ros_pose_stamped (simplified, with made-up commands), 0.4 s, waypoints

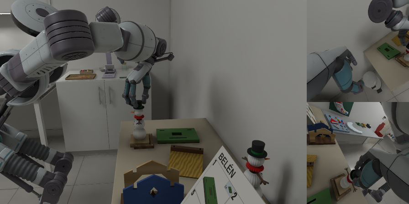R 607 -281 199, 0 0 -100, -82 -57 0, 33, tips 21 32 154, 34 85 155, 9 85 154. L 587 23 323, 0 1 -100, -99 12 0, 41, tips 22 -16 147, 22 -101 148, 8 -54 93. Base. Camera 549 -1213 522, 12 94 -33, 99 -13 -1
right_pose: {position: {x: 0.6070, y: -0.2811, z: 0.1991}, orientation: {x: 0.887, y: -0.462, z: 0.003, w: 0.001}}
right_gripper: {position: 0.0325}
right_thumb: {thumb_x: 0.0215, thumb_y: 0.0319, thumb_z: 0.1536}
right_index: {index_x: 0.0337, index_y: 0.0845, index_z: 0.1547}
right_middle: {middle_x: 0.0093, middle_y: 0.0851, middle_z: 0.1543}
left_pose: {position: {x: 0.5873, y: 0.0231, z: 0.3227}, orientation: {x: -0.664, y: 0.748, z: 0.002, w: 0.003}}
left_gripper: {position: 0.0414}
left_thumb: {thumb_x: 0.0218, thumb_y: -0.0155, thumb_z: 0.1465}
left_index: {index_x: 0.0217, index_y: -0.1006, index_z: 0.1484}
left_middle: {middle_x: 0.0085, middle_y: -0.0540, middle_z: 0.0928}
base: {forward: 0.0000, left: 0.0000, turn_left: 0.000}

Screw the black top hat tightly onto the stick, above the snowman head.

right_pose: {position: {x: 0.6067, y: -0.2831, z: 0.1991}, orientation: {x: 0.830, y: -0.558, z: 0.004, w: 0.006}}
right_gripper: {position: 0.0087}
right_thumb: {thumb_x: 0.0215, thumb_y: 0.0389, thumb_z: 0.1522}
right_index: {index_x: 0.0337, index_y: 0.0776, index_z: 0.1547}
right_middle: {middle_x: 0.0093, middle_y: 0.0768, middle_z: 0.1540}
left_pose: {position: {x: 0.5871, y: 0.0234, z: 0.3228}, orientation: {x: -0.666, y: 0.746, z: 0.001, w: 0.003}}
left_gripper: {position: 0.0412}
left_thumb: {thumb_x: 0.0217, thumb_y: -0.0152, thumb_z: 0.1466}
left_index: {index_x: 0.0217, index_y: -0.1008, index_z: 0.1484}
left_middle: {middle_x: 0.0085, middle_y: -0.0540, middle_z: 0.0929}
base: {forward: -0.0003, left: 0.0001, turn_left: 0.000}
